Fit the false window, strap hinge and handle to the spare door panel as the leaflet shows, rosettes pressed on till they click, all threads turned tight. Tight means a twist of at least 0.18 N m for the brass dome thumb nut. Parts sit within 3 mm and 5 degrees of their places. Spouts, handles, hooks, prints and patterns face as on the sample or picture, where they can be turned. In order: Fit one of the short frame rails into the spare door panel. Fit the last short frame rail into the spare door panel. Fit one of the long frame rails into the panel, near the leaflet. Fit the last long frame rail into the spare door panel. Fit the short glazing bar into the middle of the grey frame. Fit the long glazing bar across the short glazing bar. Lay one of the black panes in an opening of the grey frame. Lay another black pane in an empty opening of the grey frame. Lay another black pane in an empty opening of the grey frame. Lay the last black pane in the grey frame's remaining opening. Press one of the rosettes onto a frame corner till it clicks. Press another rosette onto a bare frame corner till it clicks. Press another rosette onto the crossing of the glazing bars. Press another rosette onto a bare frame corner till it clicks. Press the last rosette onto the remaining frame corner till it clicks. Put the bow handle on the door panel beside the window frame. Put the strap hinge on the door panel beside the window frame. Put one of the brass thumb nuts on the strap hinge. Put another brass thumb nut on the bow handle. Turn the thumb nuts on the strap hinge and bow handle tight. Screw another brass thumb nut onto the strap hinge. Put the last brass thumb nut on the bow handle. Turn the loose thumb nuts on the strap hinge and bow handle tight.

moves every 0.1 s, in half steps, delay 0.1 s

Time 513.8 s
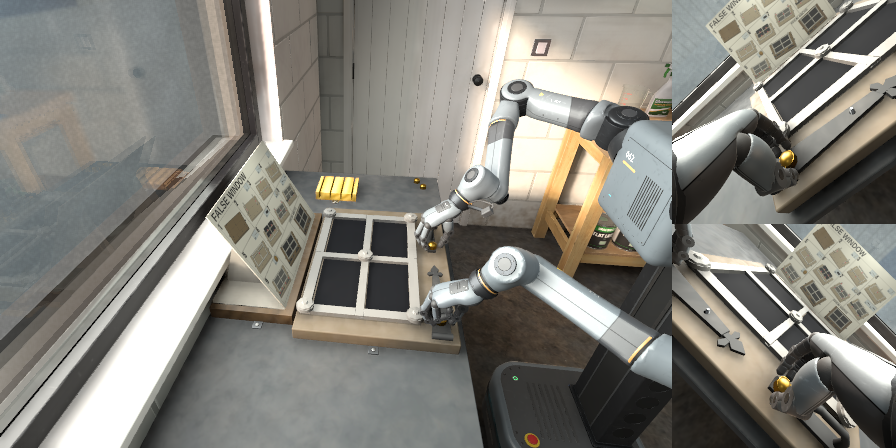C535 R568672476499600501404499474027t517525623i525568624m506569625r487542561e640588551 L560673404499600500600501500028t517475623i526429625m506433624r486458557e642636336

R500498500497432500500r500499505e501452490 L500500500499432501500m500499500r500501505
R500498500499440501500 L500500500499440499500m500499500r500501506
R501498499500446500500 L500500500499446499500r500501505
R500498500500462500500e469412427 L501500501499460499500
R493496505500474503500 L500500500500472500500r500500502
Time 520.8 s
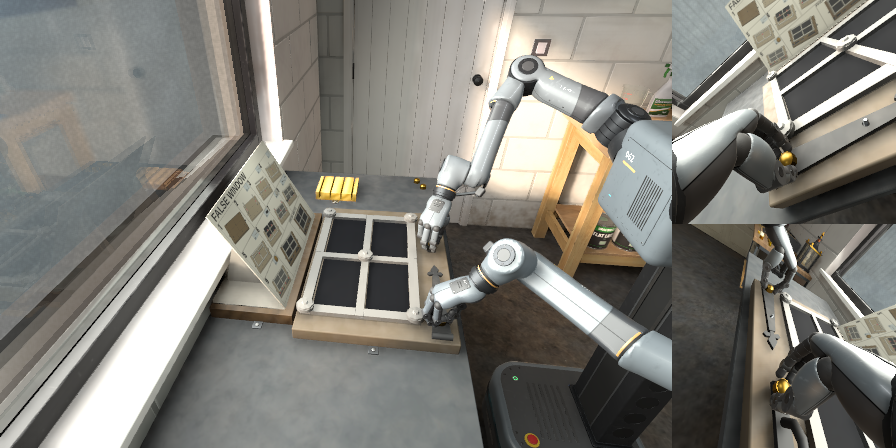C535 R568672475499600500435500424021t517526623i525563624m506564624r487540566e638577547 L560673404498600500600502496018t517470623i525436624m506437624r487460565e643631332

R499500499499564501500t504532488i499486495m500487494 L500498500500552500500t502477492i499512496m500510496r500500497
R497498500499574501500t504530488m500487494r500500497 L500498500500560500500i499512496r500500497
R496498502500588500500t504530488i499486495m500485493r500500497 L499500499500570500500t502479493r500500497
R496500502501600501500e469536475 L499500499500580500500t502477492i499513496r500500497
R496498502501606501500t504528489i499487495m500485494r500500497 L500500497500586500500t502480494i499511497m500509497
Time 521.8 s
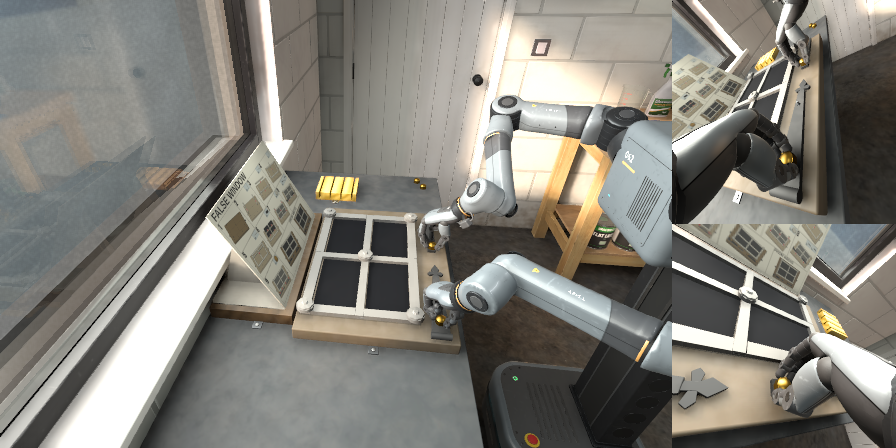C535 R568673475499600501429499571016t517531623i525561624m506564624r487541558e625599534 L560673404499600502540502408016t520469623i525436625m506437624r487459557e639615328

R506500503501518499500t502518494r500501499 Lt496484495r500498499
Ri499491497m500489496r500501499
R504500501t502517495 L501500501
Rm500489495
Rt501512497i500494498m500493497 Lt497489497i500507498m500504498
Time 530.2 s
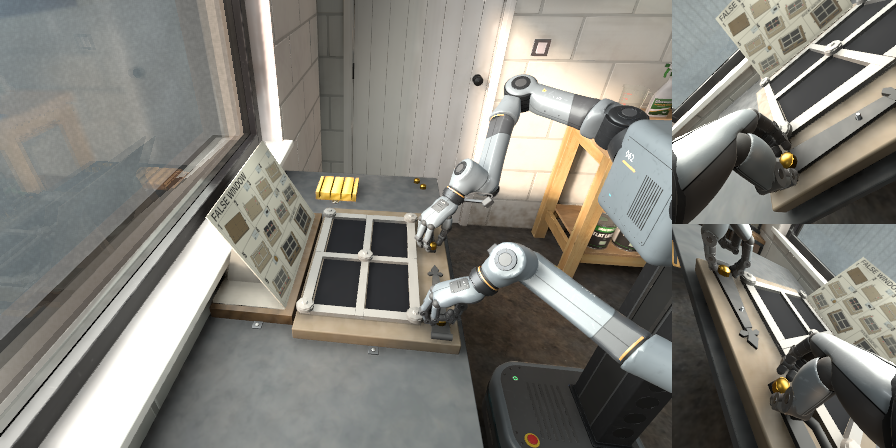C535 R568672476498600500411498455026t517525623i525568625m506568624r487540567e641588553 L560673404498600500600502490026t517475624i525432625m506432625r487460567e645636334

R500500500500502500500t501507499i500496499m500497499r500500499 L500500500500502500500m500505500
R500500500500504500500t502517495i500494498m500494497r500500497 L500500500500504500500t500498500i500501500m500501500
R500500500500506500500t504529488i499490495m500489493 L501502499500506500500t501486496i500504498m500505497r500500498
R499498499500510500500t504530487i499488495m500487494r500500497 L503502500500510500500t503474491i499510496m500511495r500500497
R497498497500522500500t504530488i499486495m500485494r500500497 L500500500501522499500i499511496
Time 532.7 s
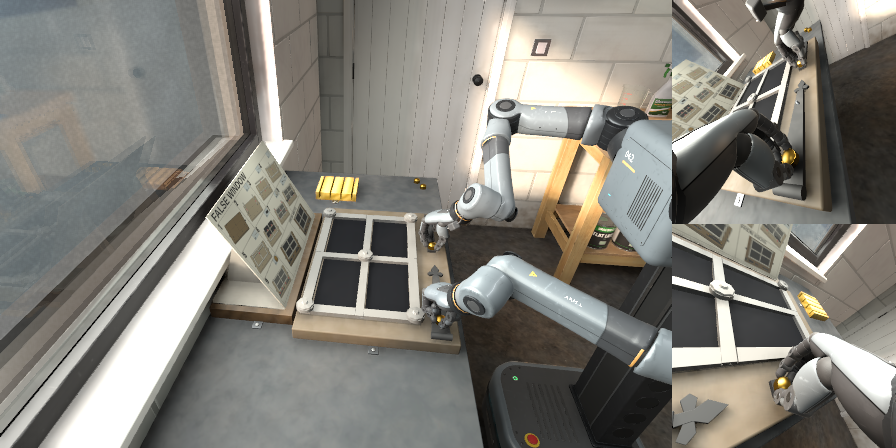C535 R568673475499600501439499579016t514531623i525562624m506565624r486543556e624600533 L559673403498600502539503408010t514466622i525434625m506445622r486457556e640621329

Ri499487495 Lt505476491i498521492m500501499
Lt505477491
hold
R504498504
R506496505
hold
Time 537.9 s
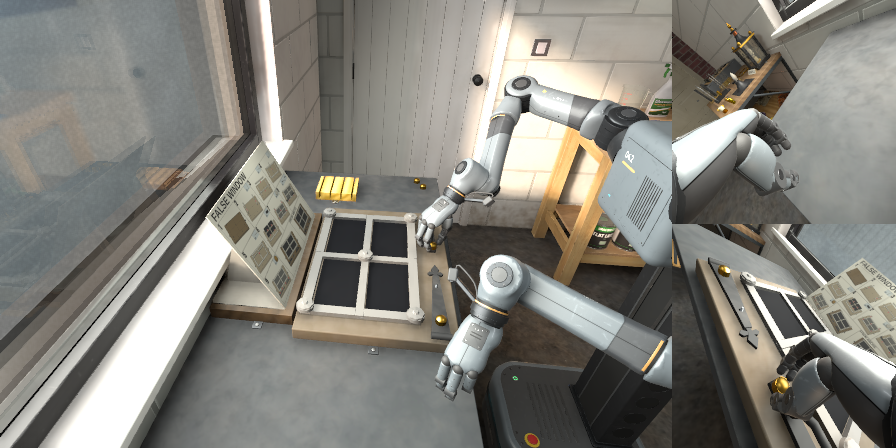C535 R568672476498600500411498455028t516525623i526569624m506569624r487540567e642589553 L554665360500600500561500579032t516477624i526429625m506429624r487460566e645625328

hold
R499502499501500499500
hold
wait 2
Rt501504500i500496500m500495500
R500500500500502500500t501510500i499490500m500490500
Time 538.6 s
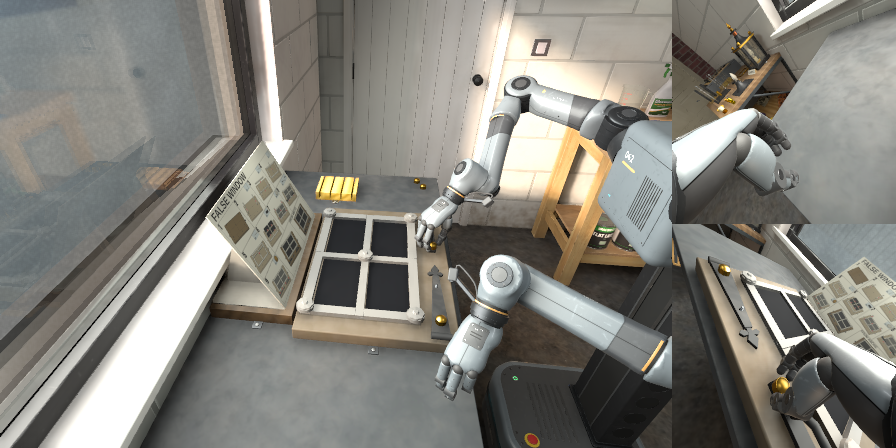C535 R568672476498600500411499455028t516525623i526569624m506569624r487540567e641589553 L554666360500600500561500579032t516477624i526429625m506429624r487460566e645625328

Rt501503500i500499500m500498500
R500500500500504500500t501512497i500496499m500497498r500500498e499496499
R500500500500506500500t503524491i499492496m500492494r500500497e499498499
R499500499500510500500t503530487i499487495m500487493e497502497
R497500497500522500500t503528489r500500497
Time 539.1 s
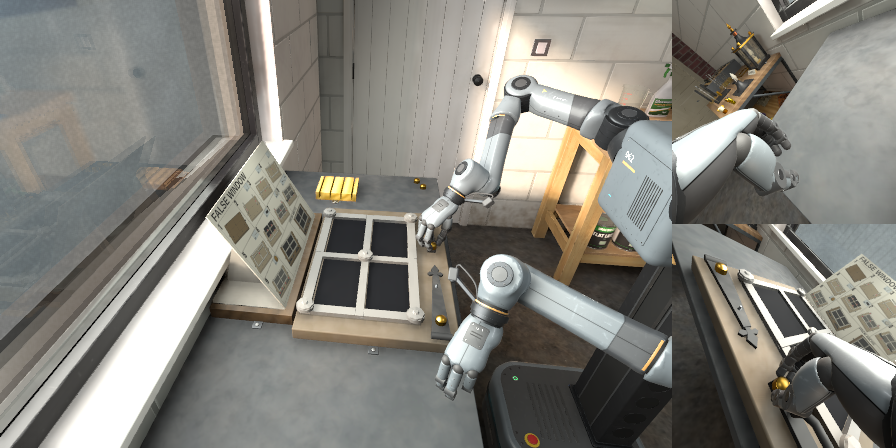C535 R569673476499600500409499459016t517531623i525563624m506564623r487540564e641589553 L554665360500600500561500579032t516477624i526429625m506429624r487460566e645625328

R499498499500532500500t503529489i499487496m500486495r500500497
R497498500500536500500 L500500500
R497498500500538500500t505529488m500485494r500500497
R497500500500540500500t507529488i499489496
R497500503500540500500
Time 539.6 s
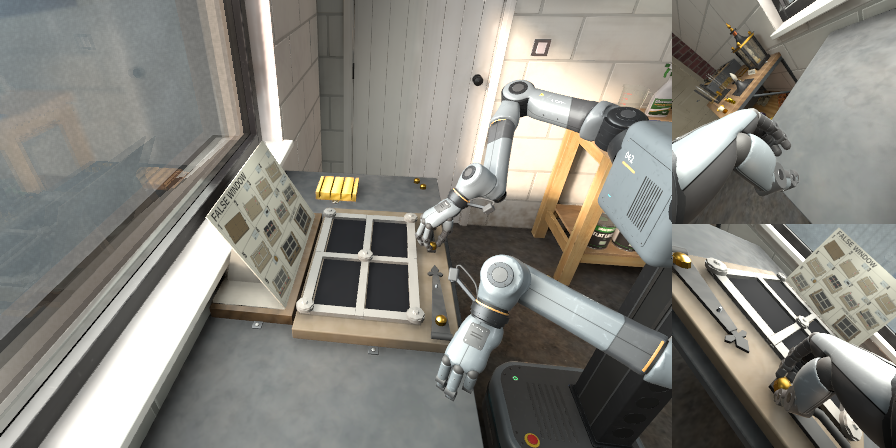C535 R569673475499600500401499489015t512531622i525560623m506565624r487540560e638593550 L555666360500600500561500579032t516477624i526429625m506429624r487460566e645625328

R497500503501540501500t510529488m500484493r500501498e481506483
R497500503501540501500
R499498504500540500500
R500500506500540500500i499491497r500501498
R500500506501540499500
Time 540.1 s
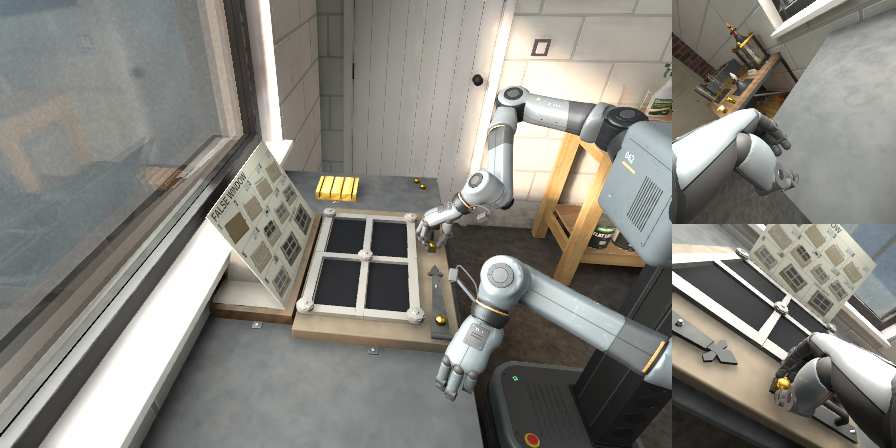C535 R568673475498600501403498525015t513531622i525560623m506565624r487541558e633596545 L555666360500600500561500579032t516477624i526429625m506429624r487460566e645625328

R500498506501540499500t511529488m500483493r500501499e477504474 L500498503
R500500506501540499500
R500500506500540500500
R502500507500540500500
R503500505501542499500t513530487r500501500e480510469
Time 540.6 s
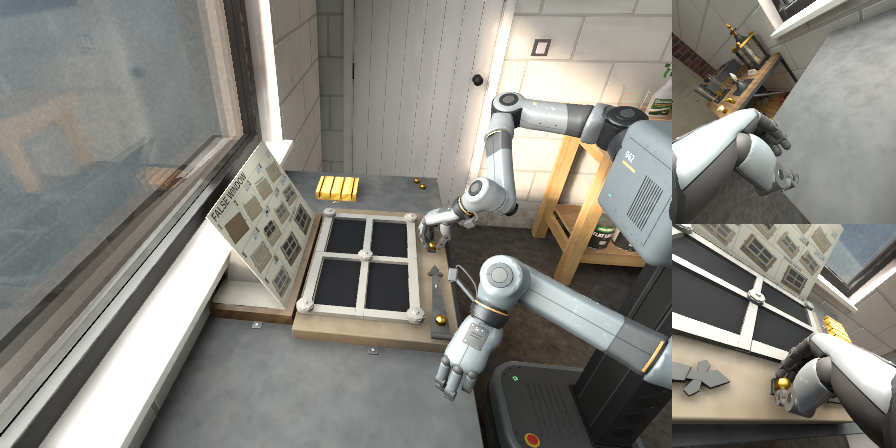C535 R568672475499600501418499558015t512531622i525560623m506565624r486542557e627599538 L554666360500600500561500579032t516477624i526429625m506429624r487460566e645624328

R503500505501542499500
R505500507501540499500
R506500508501524499500t506528488i499490496m500478490
hold
Rt497520491i499491497m500481493
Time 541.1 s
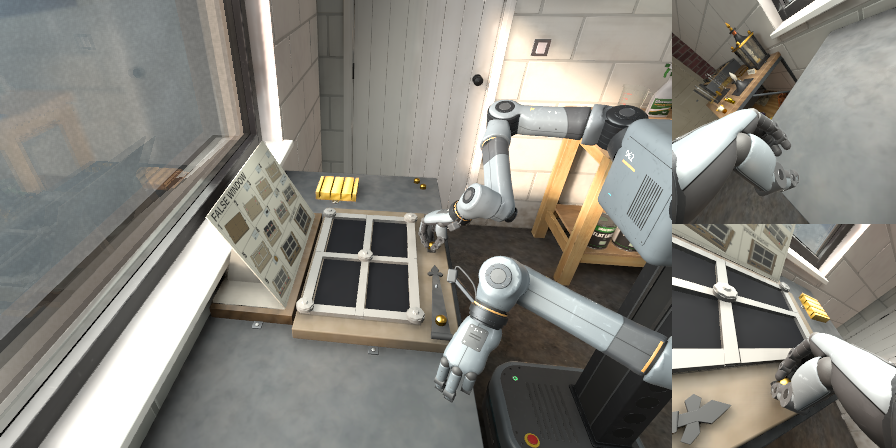C535 R567672475499600502438498579000t525543619i524555622m506564624r486543556e624601533 L554666360500600500561500579032t516477624i526429625m506429624r487460566e645624328

hold
Rt498518492
Rt497510496i500496498m500487494r500499502
R513504506500494497500t494494502i501506501m500497498r500497506 L504496501
R513504506500480497500t493483504i501513502m500504499r500499507
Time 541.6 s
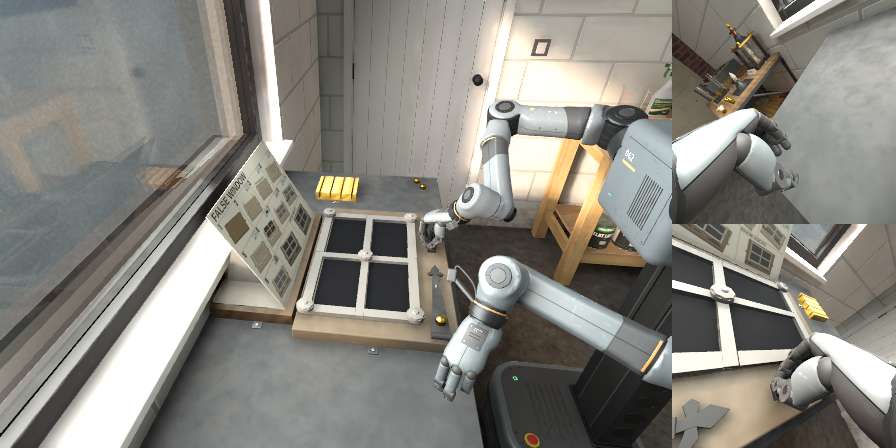C535 R567672475499600501438498578001t525543620i524556623m506564625r486543558e624600533 L554666360500600500561500579032t516477624i526429625m506429624r487460566e645624328

R512504505501462499500t492480504i501514502m500505499r500498507e514484526
R512506505501434499500t491479503i501511501r500499505e527474545
R509508505500410497500t490481502i500504500r500499503e543474566
R504500501499400499500t496495500e553476569
R503500500499402501500t500502500i500499500m500499500
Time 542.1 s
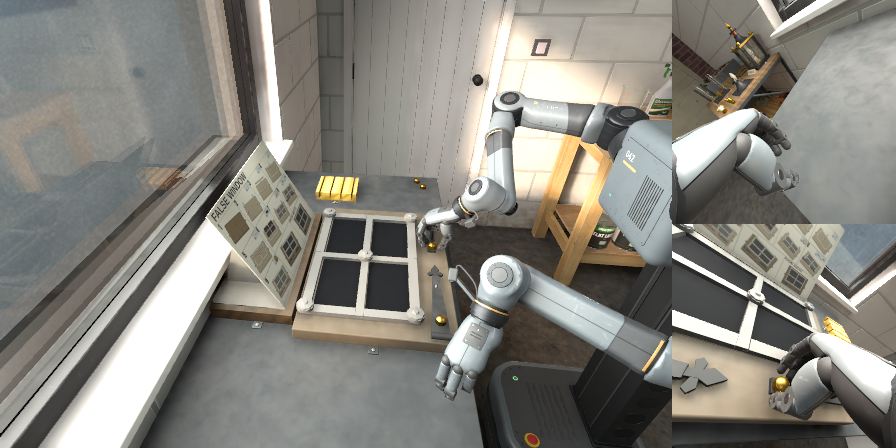C535 R568672476499600501406499533034t516520624i526570624m506570625r487540566e633595546 L554665361500600500562500579032t516477624i526429625m506429624r487460566e645624328

R503500497499424501500t502505500m500499500 L501500499
R503500497497450500500 L503500497500498500500
R501500496497474500500t501502500e510486509
R501500499
R501498501500498500500 L499500501
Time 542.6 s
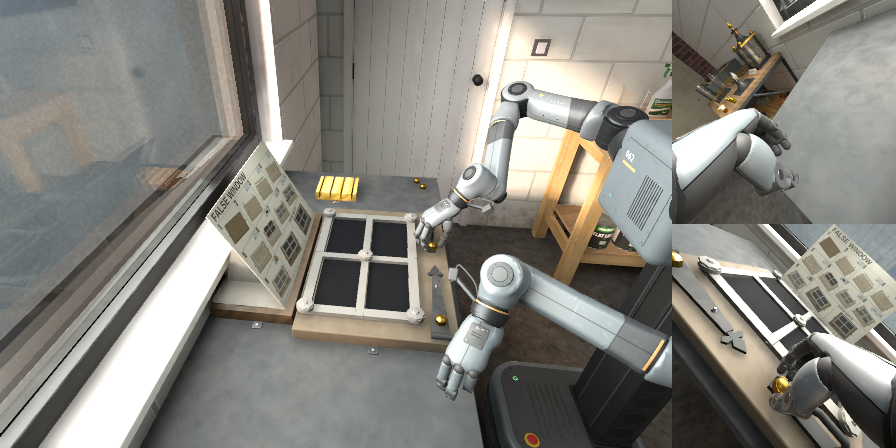C535 R568673476498600500401498483029t517524624i526569624m506569625r487540566e639592551 L555665360500600500561500579032t516477624i526429625m506429624r487460566e645624328

hold
L499500501
Rt500503500i500498500m500497500
R500500500500502500500t500509500i499492500m500492500
Rt500504500i500496500m500498500
R500500500500502500500t501509497i500496499m500496498r500500499
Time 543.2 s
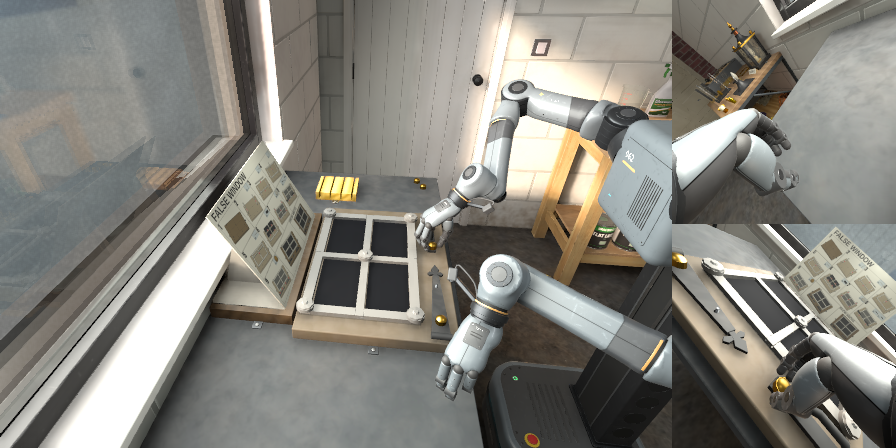C535 R568672476498600500401498484021t517528624i525565625m506565625r487540566e639592551 L554665360500600500561500579032t516477624i526429625m506429624r487460566e645625328

R500500500500504500500t502521493i499493497m500492496r500500497
R500500500500506500500t503531487i499487495m500485493
R497498500500510500500t502524491i499490497m500489495r500500497
R497498500500520500500m500488495r500500497
R497498500501532501500t503526490i499490497m500487495r500500497
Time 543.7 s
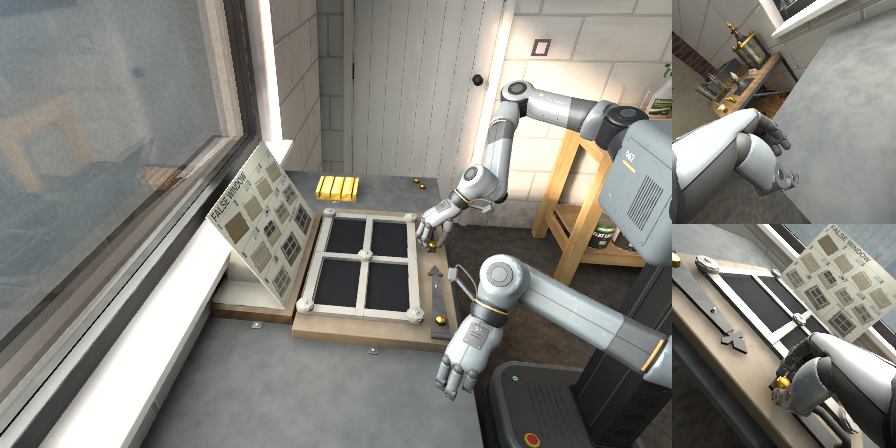C535 R569673476499600500400499491016t517531623i525563623m506565624r487540563e638593550 L555665360500600500561500579032t516477624i526429625m506429624r487460566e645625328

R497498503501538501500t504529488i499488496m500485494r500500497
R497498503501540499500i499489496r500500497
R499498504501540499500t505530488i499488496m500482493
R500498506500540500500t506530487r500501498e480502477
R499500507500540500500 L500498503500502500500
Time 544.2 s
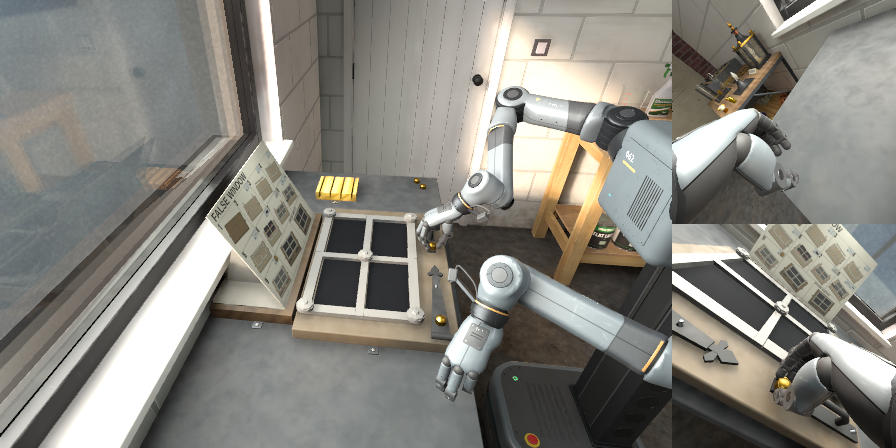C535 R568672475499600501403499525014t514532623i525560623m506565625r487540559e632595545 L554666360500600500561500580032t516477624i526429625m506429624r487460566e645625328

R500500508501540499500
R500500508501542499500t510530487m500480491r500501499
R502500510501542499500
R505500510501542499500t512531487i499493497r500501499 L502498504
R505500510501542499500
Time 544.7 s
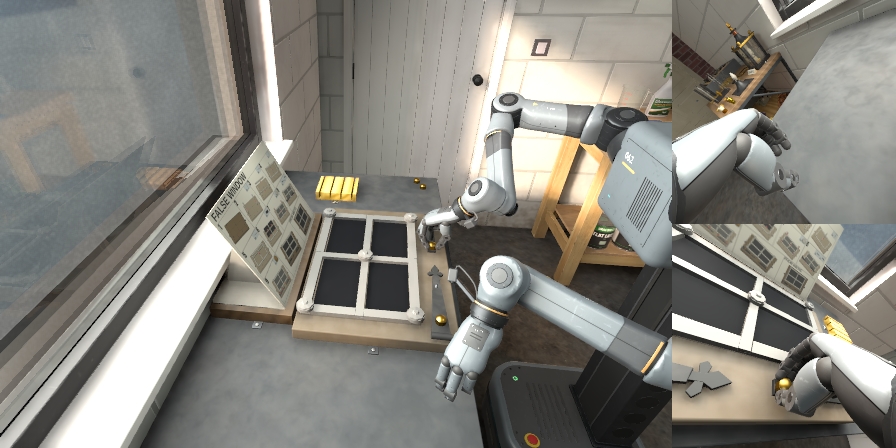C535 R568672475499600501418499558014t511532622i525558623m506566625r487542557e627599538 L554666360500600500561500579032t516477624i526429625m506429624r487460566e645625328

R503500508501542499500e483508471
R505500507501538499500t514531487r500501500e484508473
R506500508501526499500e491502484
Rt506529488i499492498m500476489e497504495
hold
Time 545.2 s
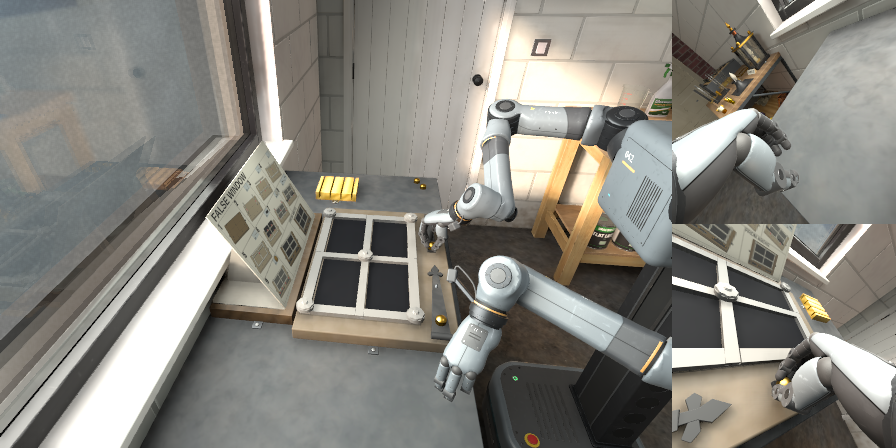C535 R567672475499600501438499578010t520535622i524557622m506567625r486543557e624600532 L554666360500600500561500579032t516477624i526429625m506429624r487460566e645625328

L504496501
Rt503522491i500495498m500481492
R509500508t501508498i500498499m500493498 L504496501
Rt500499500i500501500m500501500
Ri500501500
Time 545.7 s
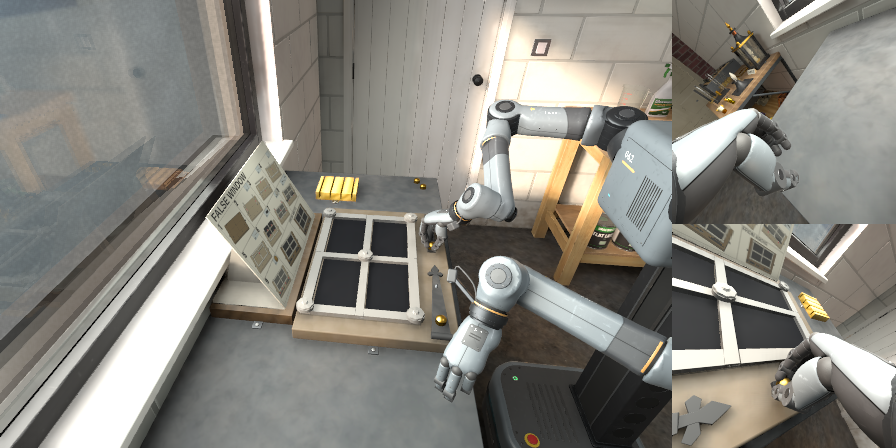C535 R567672475499600501438499579012t519534623i524557623m506567626r486543557e624601532 L554666360500600500561500579032t516477624i526429625m506429624r487460566e645624328

Rt501499499i500502499m500501499
Rt501498499i500503499m500501499
Rt500493500i501507501m500504500r500499501
Rt499491501i501512502m500506500r500499505
Rt498493501i501514502m500503499r500497507
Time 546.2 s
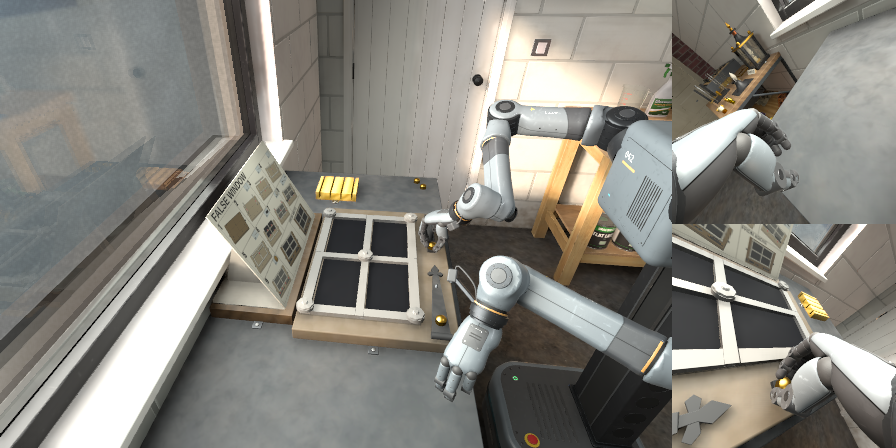C535 R568672475500600502439499579025t519527623i525564624m506573625r487542558e624601532 L554666360500600500561500579032t516477624i526429625m506429624r487460566e645624328

R506500505500500500500i501512501m500499499r500498507
Ri500503500m500497499r500499505
Rt499499500i500498500m500497500r500500503 L500502497
R498500496
R500498497 L501498499500498500500
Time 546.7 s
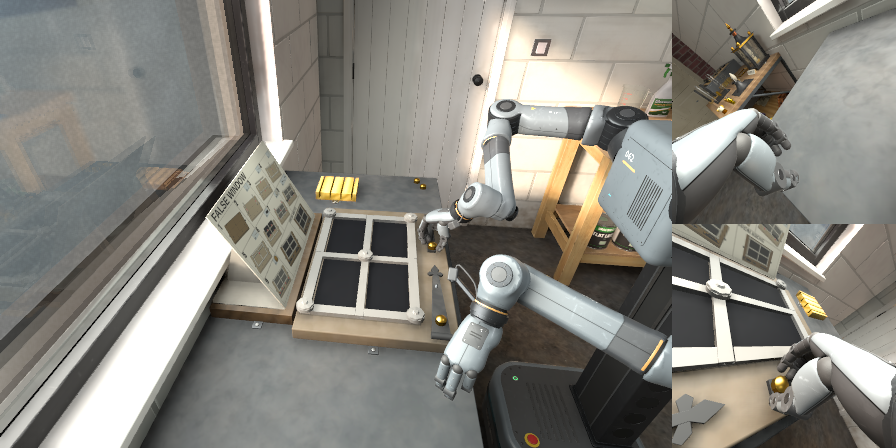C535 R568672476500600502439499579031t517524623i526571624m506571624r487540566e624601533 L554666360500600500562500579032t516477624i526429625m506429624r487460566e645624328

R500494500
R500480503
R500466503 L500500503
R501460501
R502460504
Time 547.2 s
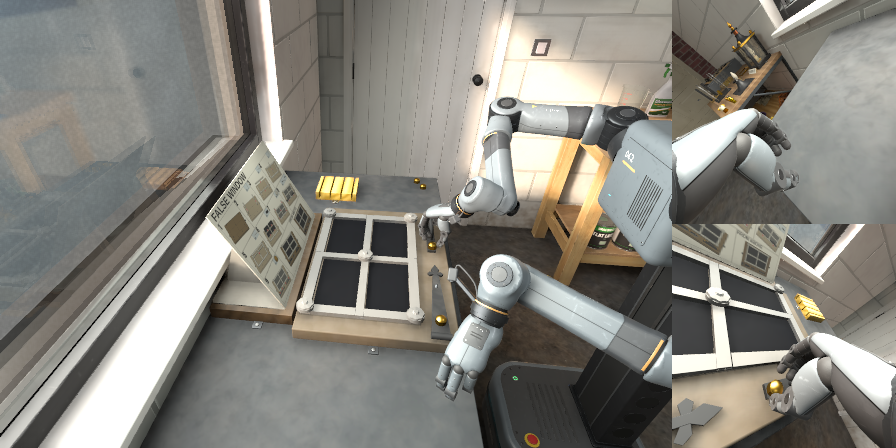C535 R568666476500600501439499579031t517523623i526571624m506570624r487540566e625598534 L555665360500600500561500579032t516477624i526429625m506429624r487460566e645625328

R504462528500494500500e517472529 L500500500e501500499
R507468555500488500500e534468552 Le499496499
R513482581500484500500e553474569
R515494597500482500500e568480577
R517500604500480500500e581484578
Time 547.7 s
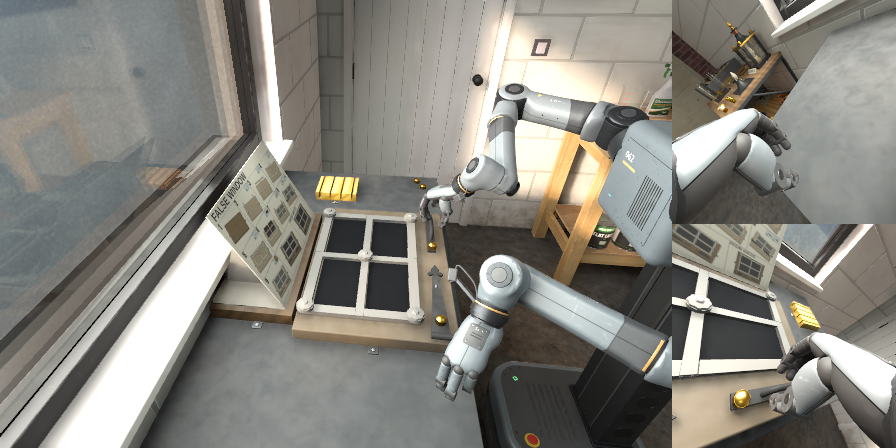C535 R571659492499600502430498572031t517523623i526571624m506570624r487540566e636591549 L555665360500600500561500579032t516477624i526429625m506429624r487460566e645624328

R516502603500480500500e586482569
R514504601500480500500
R515506600500480500500
R515508600500480500500
R516512603500480500500
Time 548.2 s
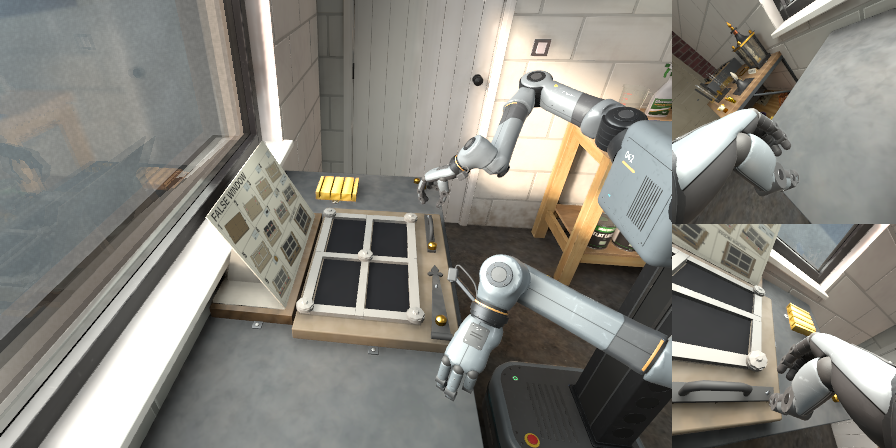C535 R575660521499600502417498556031t517523623i526571624m506570624r487540566e661587565 L555666360500600500561500579032t516477624i526429625m506429624r487460566e645624328

R516514603499480501500
R514514601499480501500
R514514601500480500500
R514516601500482500500
R514516601501482501500
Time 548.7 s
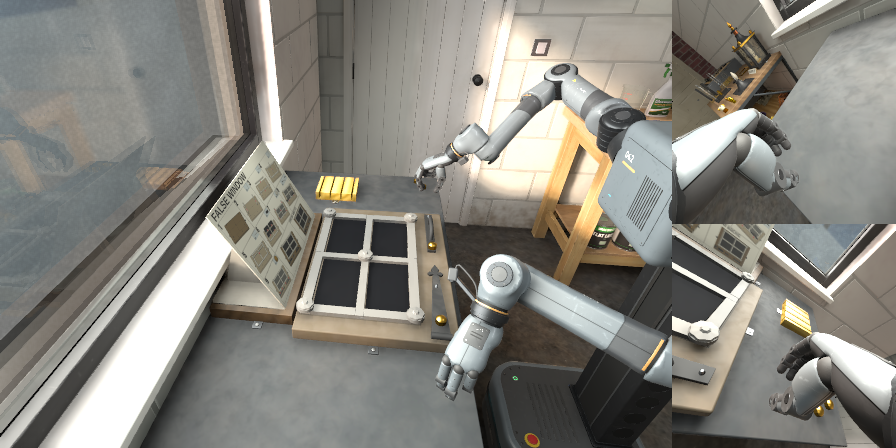C535 R579665549499600501408499539031t517523623i526571624m506570624r487540566e681583569 L555665360500600500561500579032t516477624i526429625m506429624r487460566e645624328

R515516600500480503500
R515516600499480501500
R514516601500480500500
R513520600500480500500
R511524593501482501500
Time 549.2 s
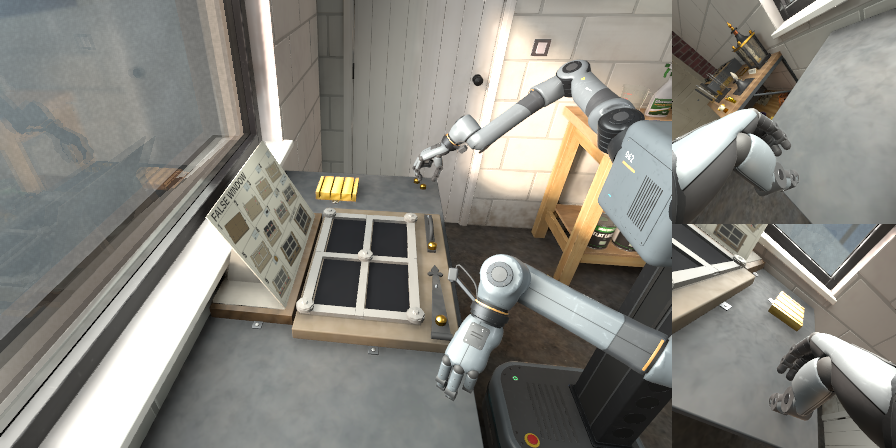C535 R583670577498600500402498521031t517523623i526571624m506570624r487540566e688582569 L555665360500600500561500579032t516477624i526429625m506429624r487460566e645624328

R510526570501486501500e486502501
R508524545501492501500e484498499
R504512522501496501500e492502500
R500504506e497502500
R500500500501500499500
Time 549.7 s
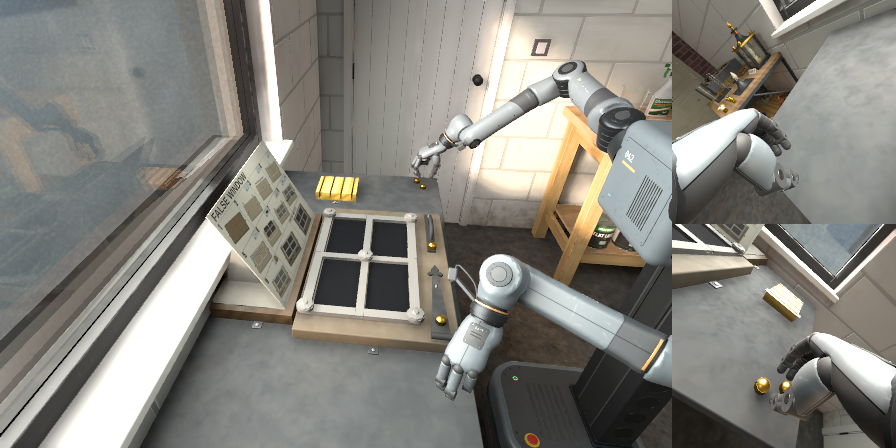C535 R585674588497600501401497514031t517523623i526571624m506570624r487540566e686582569 L555666360500600500561500579032t516477624i526429625m506429624r487460566e645624328

hold
hold
Rt500499500i500501500m500501500
hold
hold
Rt500499500
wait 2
R498508493
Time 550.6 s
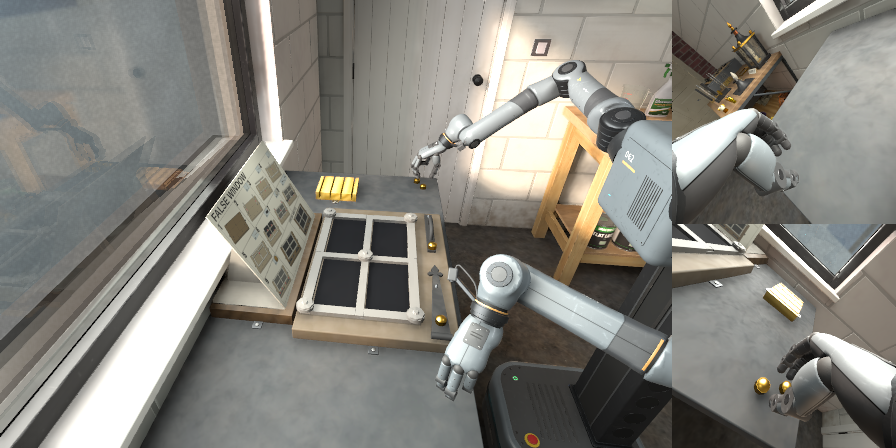C535 R585674588498600501401498514033t517522623i526572624m506571625r487540566e685582569 L555665360500600500561500579032t516477624i526429625m506429624r487460566e645624328

R495516485499500499500
R495518482
R495518485
R497524489
R498528496
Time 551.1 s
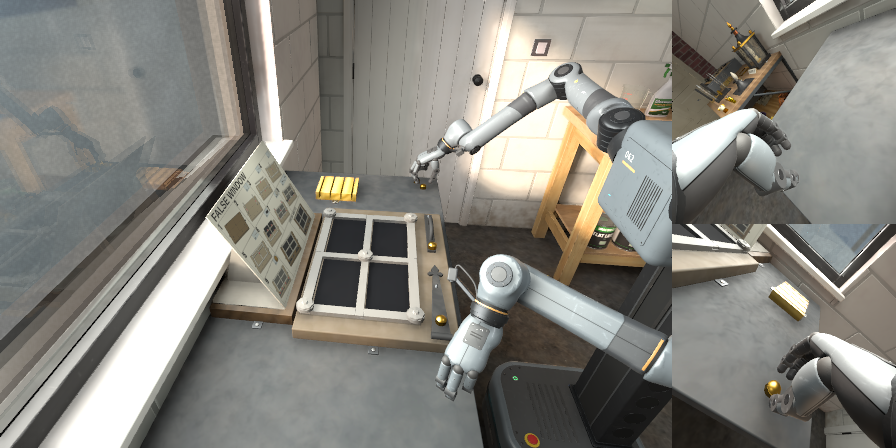C535 R583679584498600501401498514033t517522623i526572624m506571625r487540566e683584570 L555666360500600500561500579032t516477624i526429625m506429624r487460566e645624328

R501524499
R501516499
R501508501
hold
hold
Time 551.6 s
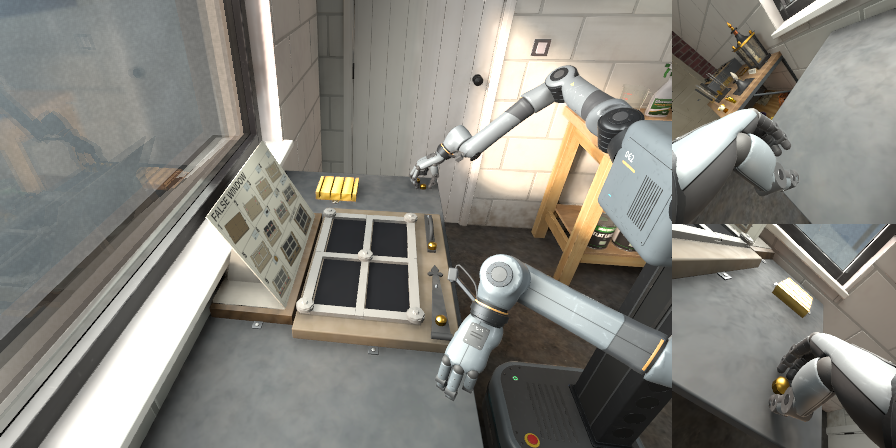C535 R584683584498600501401498514033t517522623i526572624m506571625r487540566e682586570 L555666360500600500561500579032t516477624i526429625m506429624r487460566e645624328

hold
Rt500505500i500496500m500495500
hold
Ri500496500m500495500
Rt500505500i500496500m500495500
Rt500504500i500496500m500495500
Rt500505500i500496500m500495500
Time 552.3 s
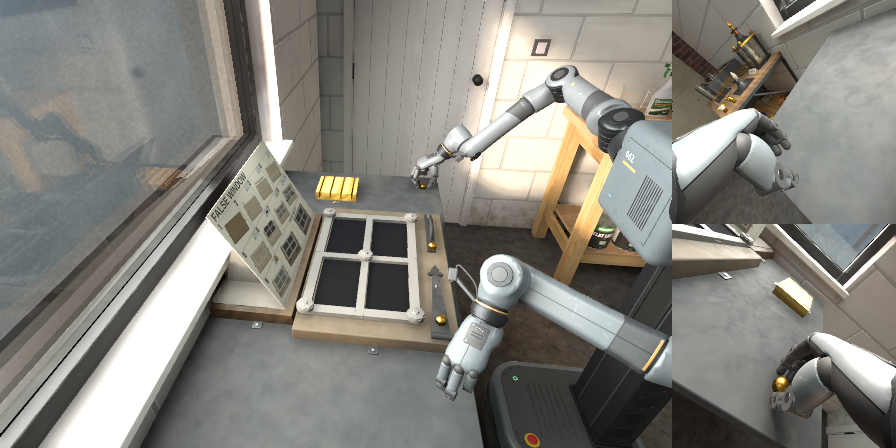C535 R584683584498600501401498514023t517526624i525566624m506565625r487540566e682586570 L555665360500600500561500579032t516477624i526429625m506429624r487460566e645624328

Rt500503500i500496500m500499500
Rt500500499i500496500
Ri500496500
Rt500505499i500499500m500497499
Rt501511498i500498499m500495498r500500499
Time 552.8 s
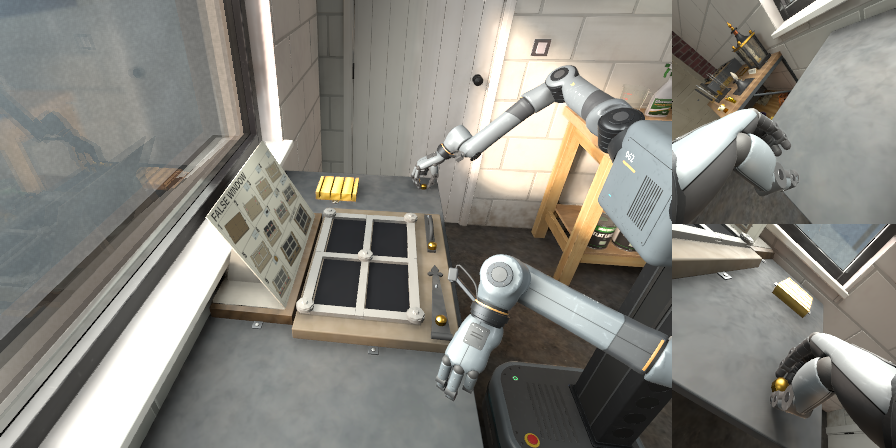C535 R584683584498600501401498514020t517526623i525561625m506563625r487540566e682586570 L555666360500600500561500579032t516477624i526429625m506429624r487460566e645624328

Rt501516497i500497499m500494498r500500497
Rt501516496i500495498m500493497
Rr500500497
Rt501513497r500500497
hold
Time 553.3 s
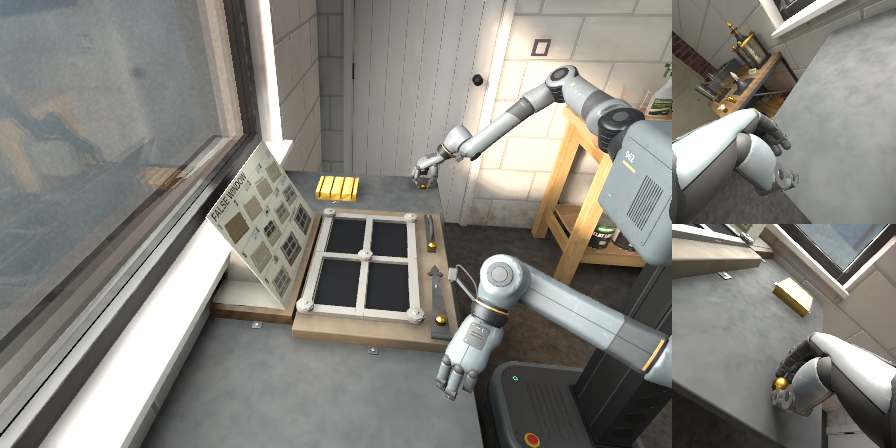C535 R584683584498600501401498514017t517529623i525562624m506563625r487540563e682586570 L555665360500600500561500579032t516477624i526429625m506429624r487460566e645624328

Rr500500497
R499488501
R499466501r500501497
R498450487
R496448459500498500500
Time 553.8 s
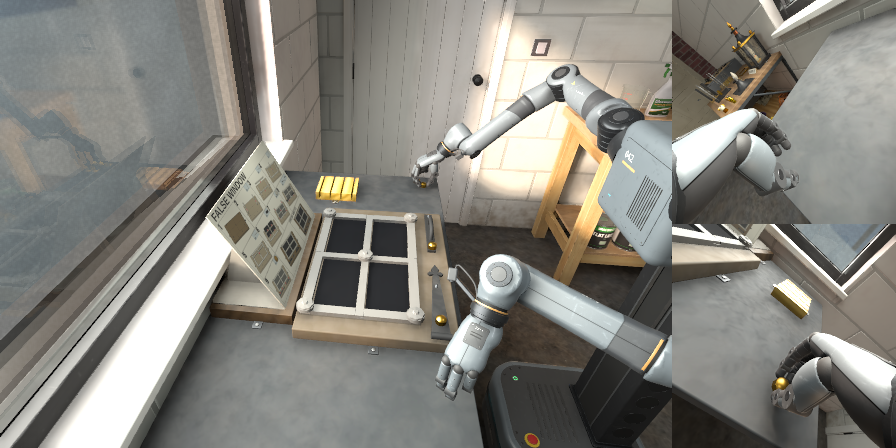C535 R583679584498600501401498514017t517529624i525562624m506563625r487541559e684583570 L554666360500600500561500579032t516477624i526429625m506429624r487460566e645624328

R492452434500496500500r500501498
R488462414500496500500
R486470402500494500500
R487476397499492499500
R486476396499492499500
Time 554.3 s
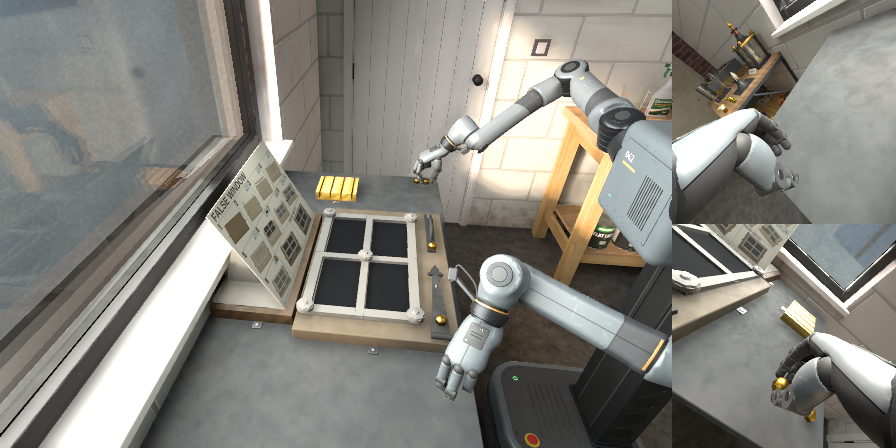C535 R581668563498600501400498510017t517529624i525562624m506563625r487542556e686581569 L555666360500600500561500579032t516477624i526429625m506429624r487460566e645624328

R486478396500492500500
R487480397500490500500
R487482397500488500500e463502496
R487482397500486500500e459500495
R487482394500484500500e453502493
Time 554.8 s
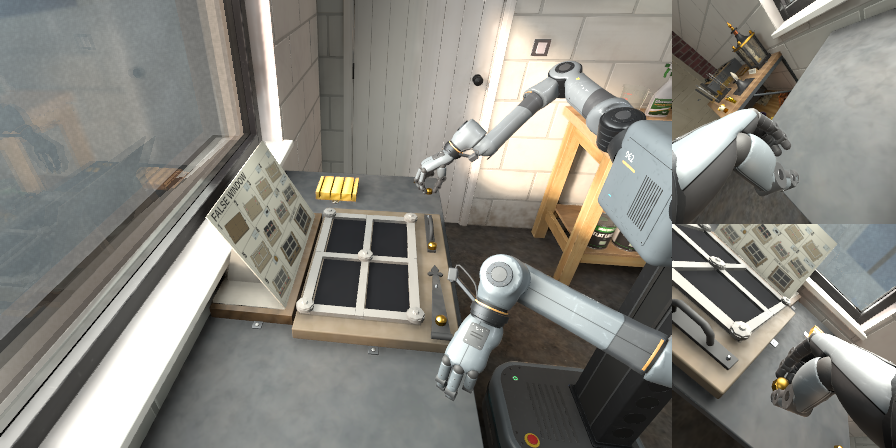C535 R577662534498600501400498500017t517529624i525562624m506563625r487542556e678582569 L555665360500600500561500579032t516477624i526429625m506429624r487460566e645624328

R486484396499484499500
R487488394497484500500
R487494397499484501500
R486498396500482500500
R486498396500480500500
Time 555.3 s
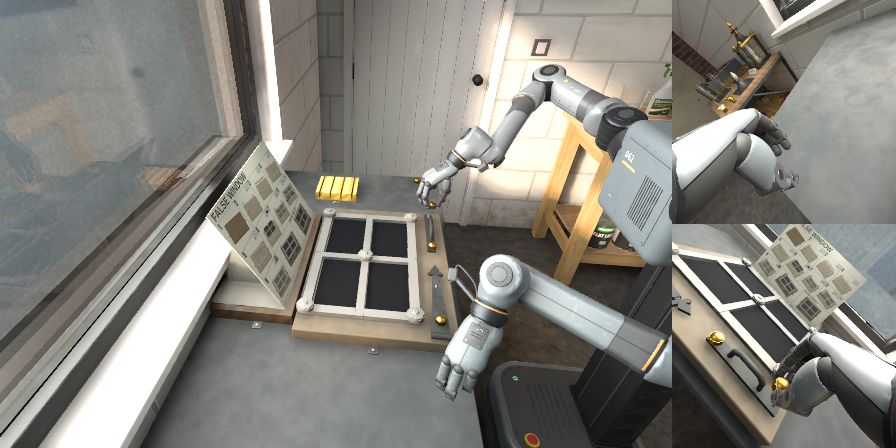C535 R573659505498600500401498485017t517529624i525562624m506563625r487542556e661585565 L555665360500600500561500579032t516477624i526429625m506429624r487460566e645624328

R487498394500480500500e430506467
R487500394499478501500
R487502394499478501500
R486504396499476501500
R486508399500474500500
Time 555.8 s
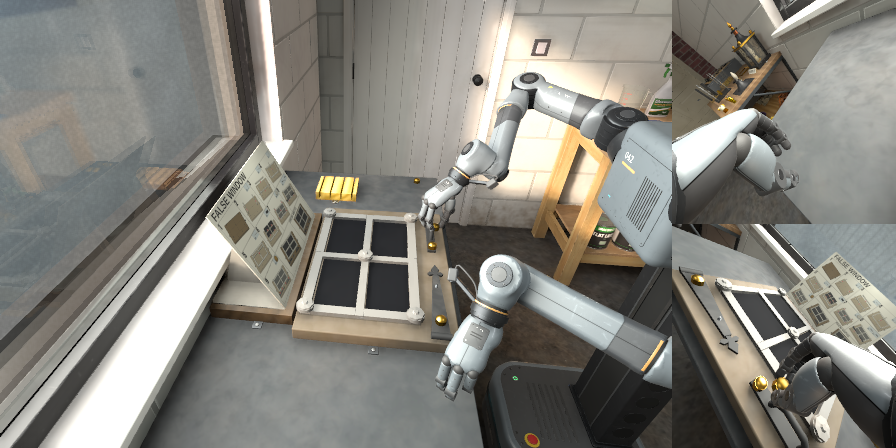C535 R569659475498600500406498465017t517529624i525562624m506563625r487542556e642589554 L555665360500600500561500579032t516477624i526429625m506429624r487460566e645624328

R487514397500474500500e436514443
R489516396499474501500e438512434
R487518397499474501500
R487522400499472501500
R490524416499474501500
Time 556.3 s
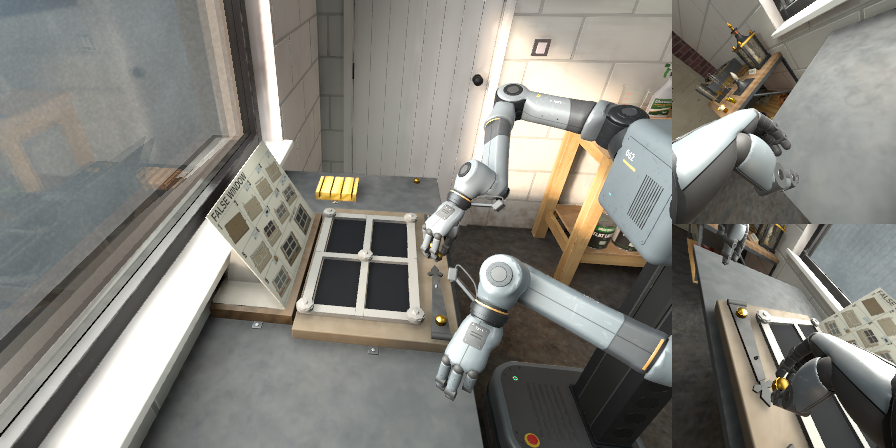C535 R565664447498600500418498442017t517529624i525562624m506563625r487542556e626593536 L555666360500600500561500579032t516477624i526429625m506429624r487460566e645624328

R492526440499482501500
R495520469499490501500
R499508489
R500500500
hold
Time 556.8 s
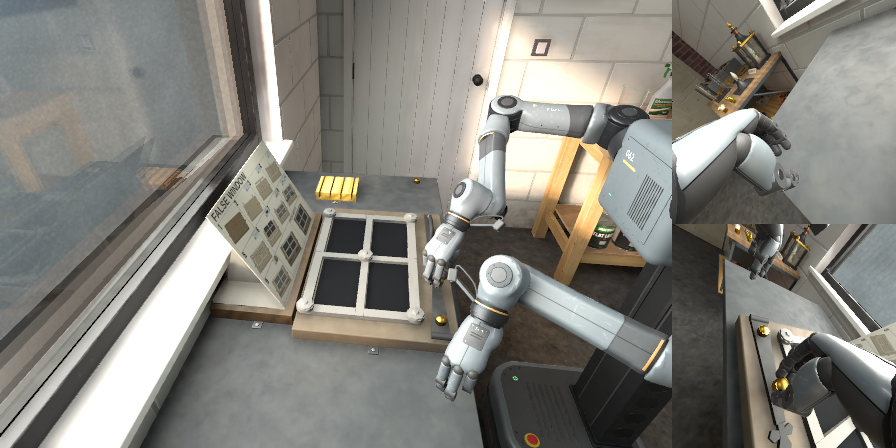C535 R563669435498600499426498433017t517529624i525562624m506563625r487542556e622596529 L555666360500600500561500579032t516477624i526429625m506429624r487460566e645624328

hold
hold
hold
R499498501
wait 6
R500504500503502500500
R500510500
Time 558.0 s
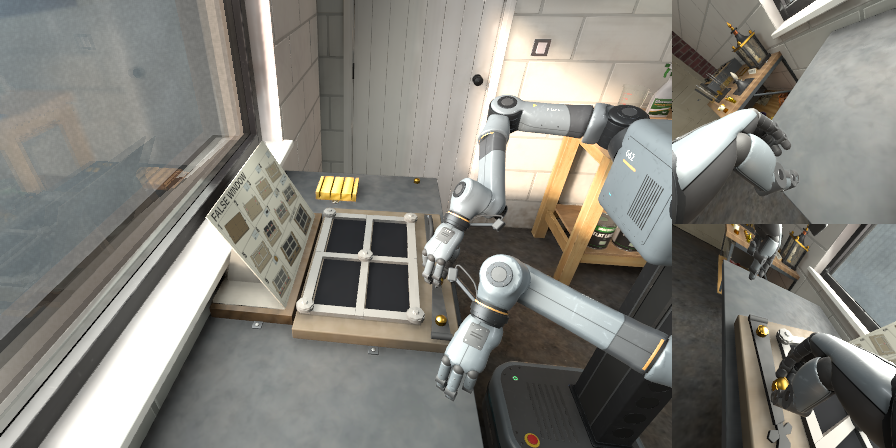C535 R563669435498600499426498433017t517529624i525562624m506563625r487542556e622596529 L555666360500600500561500579032t516477624i526429625m506429624r487460566e645624328

R501510499
R501508499
R500508500
R500508500e496498496
hold
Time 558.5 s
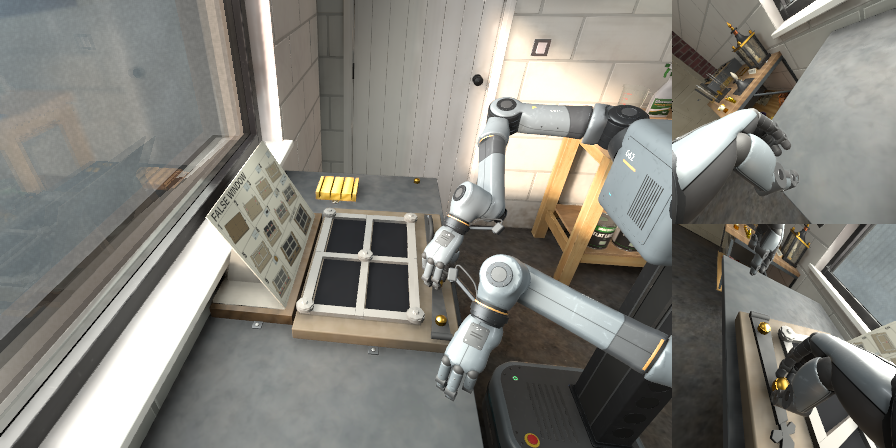C535 R563671435498600500425498433017t517529624i525562624m506563625r487542556e622598528 L555666360500600500561500579032t516477624i526429625m506429624r487460566e645624328

hold
hold
hold
R500500500500518500500t501515495i500494498m500491496r500501500
R500500500500542500500t501516495i500493498m500490496
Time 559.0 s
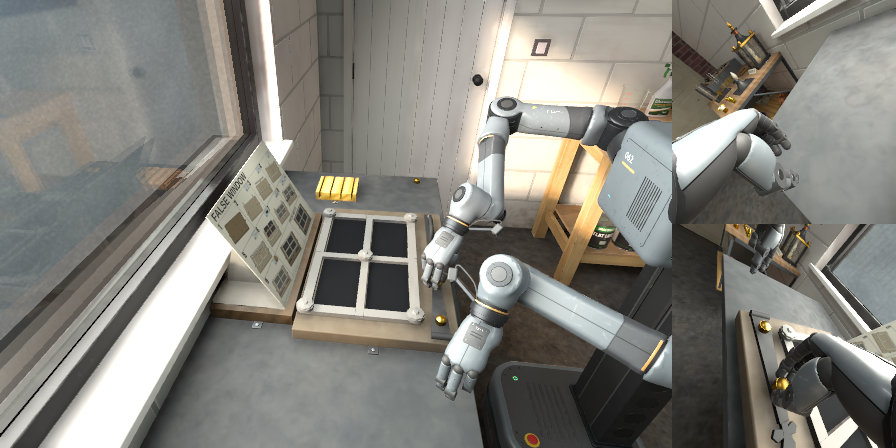C535 R563672435498600500424498435017t517529624i525562624m506563625r487542556e622598528 L555665360500600500561500579032t516477624i526429625m506429624r487460566e645624328

R499500499501570499500t501517495
R499500499501592499500t502518495i499492498m500489496e483528453
R497500500500604500500m500489495
R497500500501604501500e480522423
R499500501503604500500t502517495i500493498
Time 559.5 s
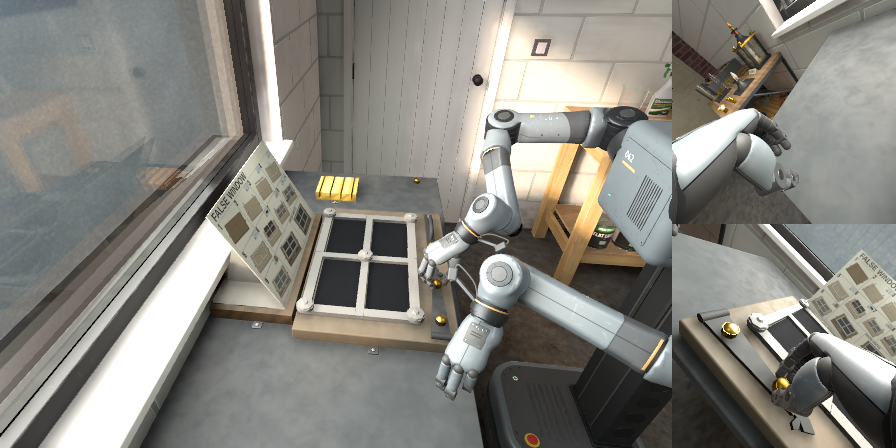C535 R562672435499600501400499507016t516529624i525561624m506563625r486543556e618606515 L555665360500600500561500579032t516477624i526429625m506429624r487460566e645624328

R500500503503604500500t502516495i500494498m500490496
R503500503501606499500t502515496m500491497e495522401
R503500503501602499500i500495498e498492404
R504500501503576500500e499472424
R504500501503546500500t501514496e502478453
